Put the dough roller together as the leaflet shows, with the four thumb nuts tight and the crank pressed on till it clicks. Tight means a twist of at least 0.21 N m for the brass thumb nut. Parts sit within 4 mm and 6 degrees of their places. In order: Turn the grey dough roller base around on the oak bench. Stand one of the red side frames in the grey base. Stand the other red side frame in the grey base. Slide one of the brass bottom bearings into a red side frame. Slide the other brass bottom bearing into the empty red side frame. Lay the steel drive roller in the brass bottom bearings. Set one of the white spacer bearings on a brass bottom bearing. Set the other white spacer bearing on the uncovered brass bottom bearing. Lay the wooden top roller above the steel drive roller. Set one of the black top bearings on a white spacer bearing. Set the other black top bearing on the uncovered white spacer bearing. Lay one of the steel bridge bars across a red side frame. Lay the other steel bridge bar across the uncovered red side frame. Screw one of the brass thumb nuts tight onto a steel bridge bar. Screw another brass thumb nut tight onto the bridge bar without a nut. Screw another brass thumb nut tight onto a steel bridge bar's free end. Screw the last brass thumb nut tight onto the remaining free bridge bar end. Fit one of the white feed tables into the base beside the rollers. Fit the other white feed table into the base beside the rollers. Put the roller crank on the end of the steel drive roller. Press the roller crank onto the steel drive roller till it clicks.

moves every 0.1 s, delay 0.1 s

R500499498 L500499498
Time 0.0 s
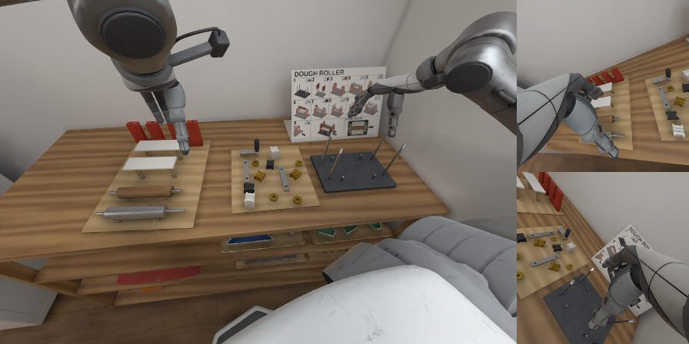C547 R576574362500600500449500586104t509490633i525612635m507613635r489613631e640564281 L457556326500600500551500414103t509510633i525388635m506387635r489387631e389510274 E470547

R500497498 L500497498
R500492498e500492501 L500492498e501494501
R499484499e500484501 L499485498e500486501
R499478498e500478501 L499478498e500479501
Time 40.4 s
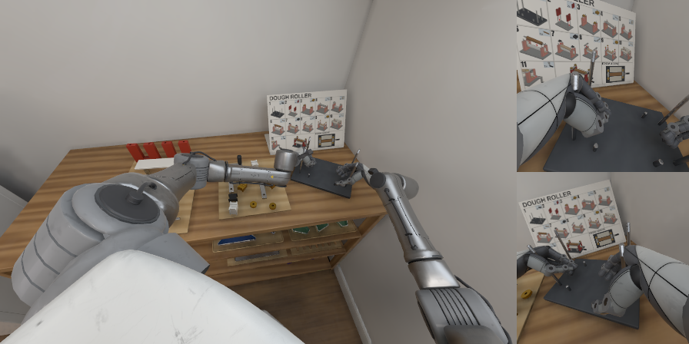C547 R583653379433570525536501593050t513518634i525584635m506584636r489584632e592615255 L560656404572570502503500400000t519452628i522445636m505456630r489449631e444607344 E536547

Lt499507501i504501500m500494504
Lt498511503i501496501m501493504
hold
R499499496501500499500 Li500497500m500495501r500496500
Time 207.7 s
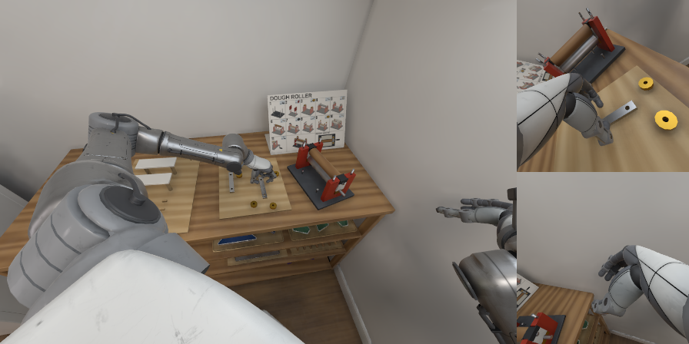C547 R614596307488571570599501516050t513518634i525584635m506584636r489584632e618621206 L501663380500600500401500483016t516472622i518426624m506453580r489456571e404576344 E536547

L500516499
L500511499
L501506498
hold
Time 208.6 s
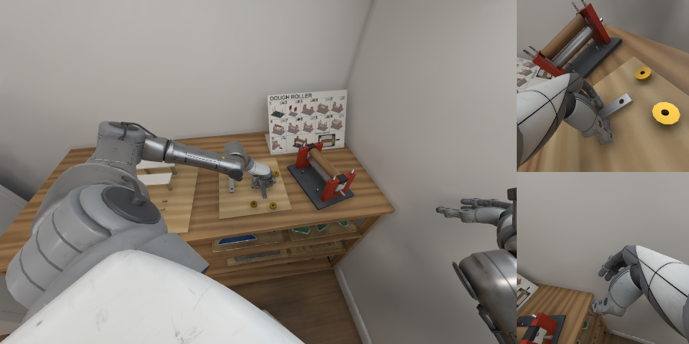C547 R614596307488570570599501516050t513518634i525584635m506584636r489584632e618621206 L502670380500600500401500483013t516470623i518428623m506453580r489456571e405580344 E536547

Lt501495500i501505500
Lt501494500i500505500
Lt500499500i499500500
Lt501487495i502512494m500500499r500500498
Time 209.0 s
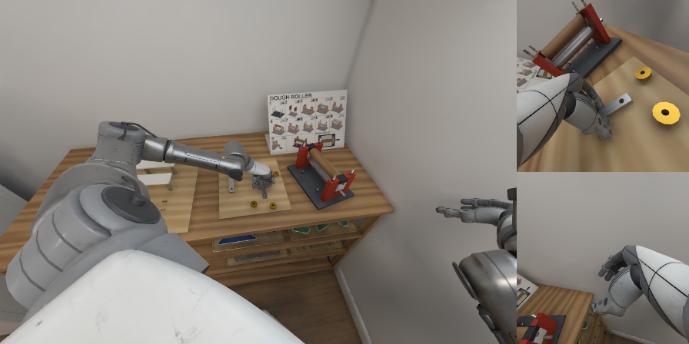C547 R614596307488570570599501516050t513518634i525584635m506584636r489584632e618621206 L502670380500600500401500483006t517465623i518432624m506453580r489456571e405580344 E536547

Lt503475488i505524486m500500496r500500497
L500500499t504467482i507531479r500500497
Lt504468483i507530481m500500497r500500497
L500498498t504467483m500500497r500500497
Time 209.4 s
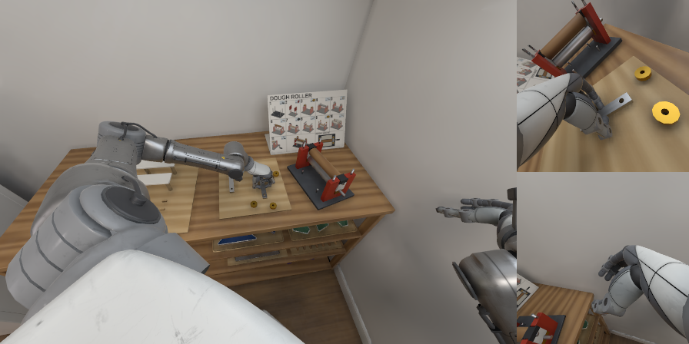C547 R614596307488571570599501516050t513518634i525584635m506584636r489584632e618621206 L501671380500600500401500483004t517463622i519433622m506453577r489456569e405580344 E536547

L500491498t504467483m500500497r500500497
L501481499t504467483m500500497r500499497
L508467498500503500500t504468483m500500497r500499497
L517456496500507500500t504468482i507531480m501500497r500499497
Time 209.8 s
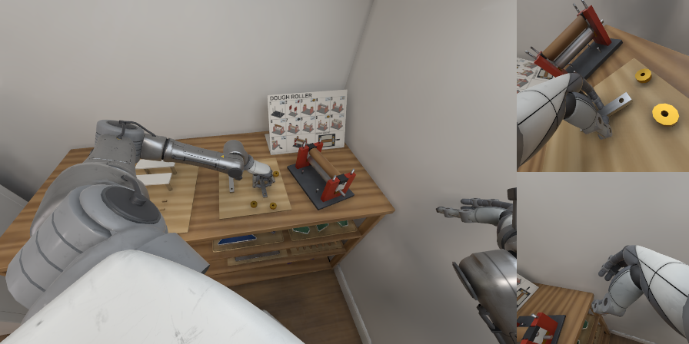C547 R614596307488571570599501516050t513518634i525584635m506584636r489584632e618621206 L501667379500600500401500483003t517463622i518433623m506453573r489456565e404578344 E536547

L527450494500512500500t504468482m501500497r500499497
L534449493500515500500t504468482m500499497
L540450492500518500500t504468482r500499499
L543453492500520500500t504468482m500499499r500499499
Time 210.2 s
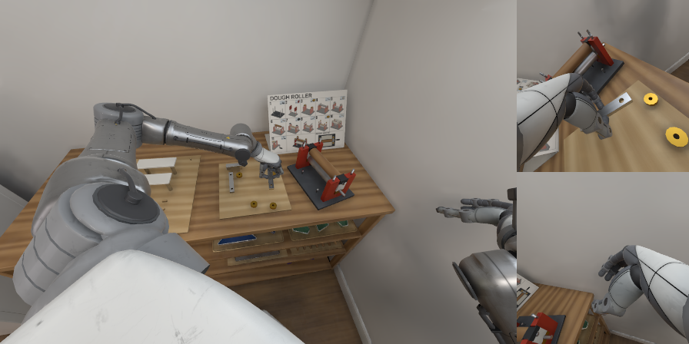C547 R614596307488571570599501516050t513518634i525584635m506584636r489584632e618621206 L511649378500600500400500498004t517463622i518433623m507453569r489454561e409568349 E536547

L546461491500523500500t504468482
L548468490500526500500t504468482e552496520
L550476490500529500500t504468482
L551481490500530500500t504468482
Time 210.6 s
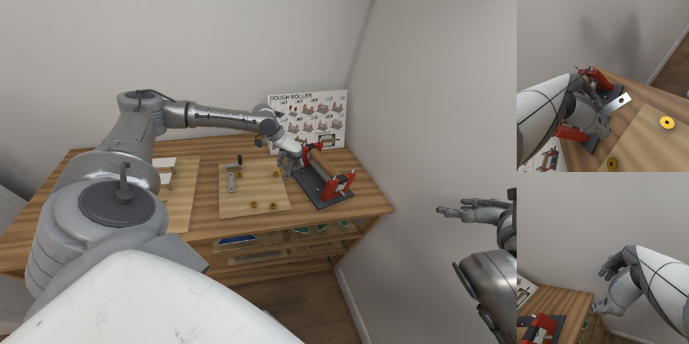C547 R614596307488571570599501516050t513518634i525584635m506584636r489584632e618621206 L529634375500600501404500529004t517463622i518433623m507452568r489454560e425564357 E536547

L553485489500530500500t504468482
L553486489500530500500t504468482
L555487489500529500500t504468482
L557488489500528500500t504468482
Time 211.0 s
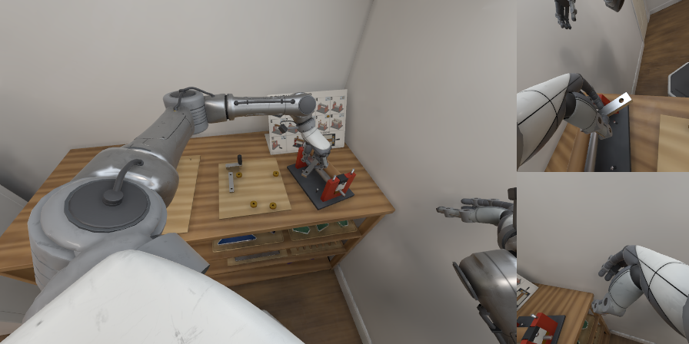C547 R614596307488571570599501516050t513518634i525584635m506584636r489584632e617620206 L550628371501600500425500567004t517463622i518433623m507452568r489453560e452567361 E536547

L556492488501525501500t503468482e588495485
L552496489501522500500t503468482e584493478
L535503492501514500500t503468482
L517509495501507500500t503468482
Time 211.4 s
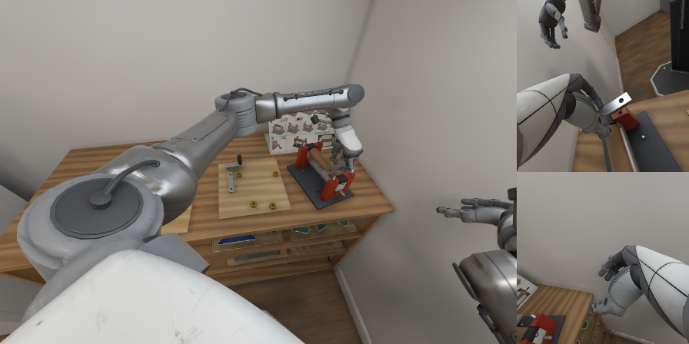C547 R613596306488571570599501516050t513518634i525584635m506584636r489584632e617621206 L573625368500600499454501589004t517463622i518433623m507452568r489453560e485566356 E536547

L503508499t503468482
Lt503468482
Lt503468482
Lt503468482
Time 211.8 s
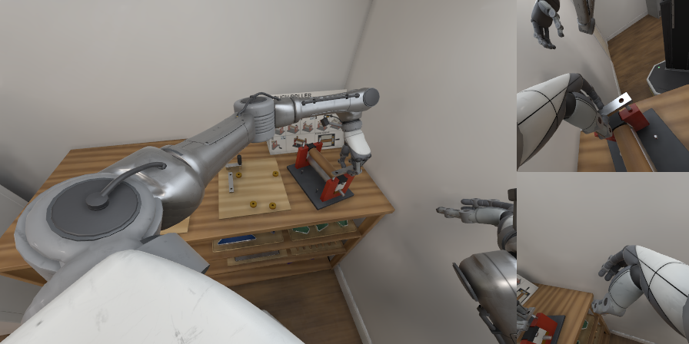C547 R613596306488570570599501516050t513518634i525584635m506584636r489584632e617621206 L578628367500600500460500592004t517463622i518433623m507452568r489453560e494567353 E536547

Lt503468482
Lt503468482
L498499499t503468482
L498501500501500501500t503468482
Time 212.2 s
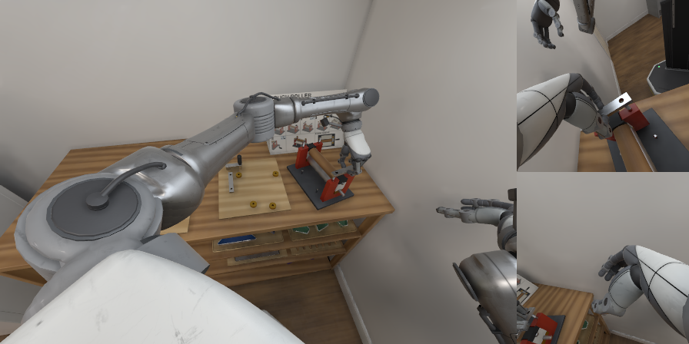C547 R613596306488570570599501516050t513518634i525584635m506584636r489584632e617621206 L578628367500600500460500592004t517463622i518433623m507452568r489453560e493567353 E536547

L498503500t503468482
L499504499t503468482
L499505499t503468482
L499504499t503468482
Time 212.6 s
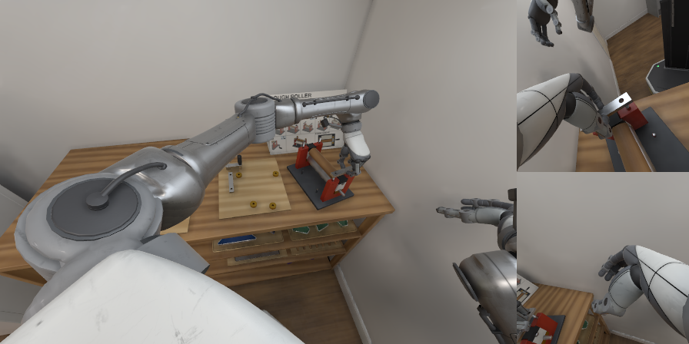C547 R613596306488570570599501516050t513518634i525584635m506584636r489584632e617621206 L578629367499600501460499592004t517463622i518433623m507452568r489453560e494567353 E536547

L498504499t503468483
L498498499t503468482
Lt503468482
L499494499t503468482
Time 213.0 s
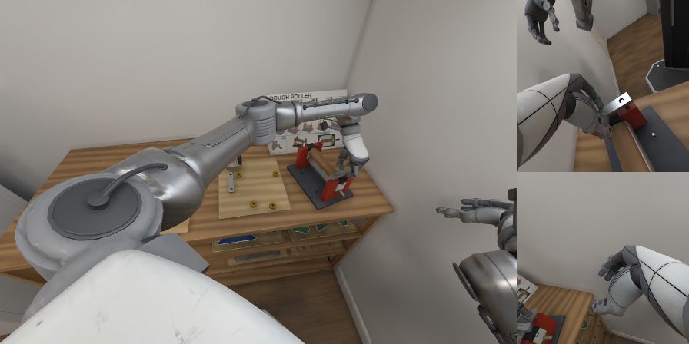C547 R613596306488570570599501516050t513518634i525584635m506584636r489584632e617621206 L578631367499600501460499592004t517463622i519433623m507452568r489453560e494568353 E536547

Lt503468482
Lt503468482
Lt503468482
L498496499t503468482
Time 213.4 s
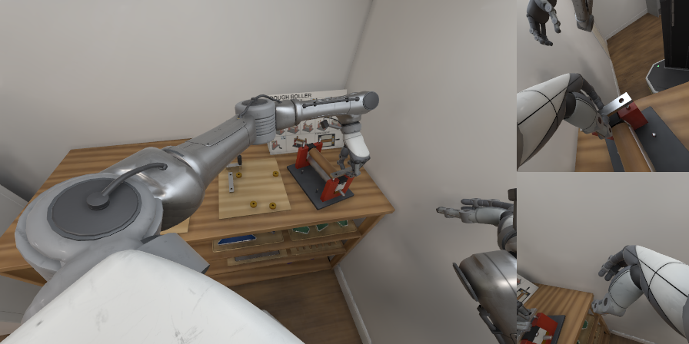C547 R613596306488570570599501516050t513518634i525584635m506584636r489584632e617621206 L578630367499600501460499592004t517463622i519433623m507452568r489453560e494568353 E536547

L498492499t503468482
L498490499t503468482
Lt503468482
L498497499500500501500t503468482
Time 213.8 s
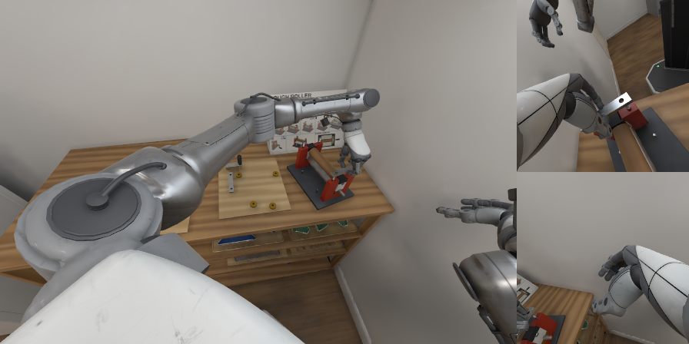C547 R613596306488570570599501516050t513518634i525584635m506584636r489584632e617621206 L578628367499600501460499592004t517463622i519433623m507452568r489453560e494567353 E536547

Lt503468482
Lt503468482
Lt503468482
L498501498t503468482
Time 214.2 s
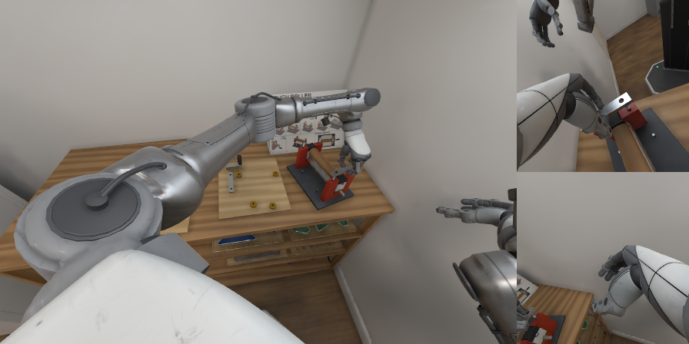C547 R613596306488570570599501516050t513518634i525584635m506584636r489584632e617621206 L577628367498600501460498592004t517463622i519433623m507452568r489453560e494567353 E536547

L498503498t503468482
L499505499t503468482
L499504499t503468482
L499504499501500500500t503468482
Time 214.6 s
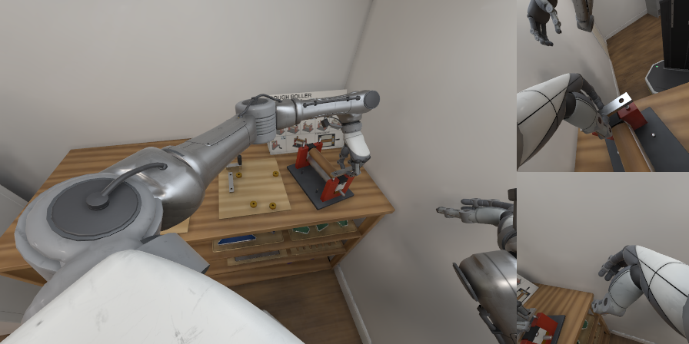C547 R613596306488570570599501516050t513518634i525584635m506584636r489584632e617621206 L578630367498600501460498592004t517463622i519433623m507452568r489453560e495568353 E536547

L498504499t502468482
L498504499t502468482
L498504499t502468482
L499503499t502468482
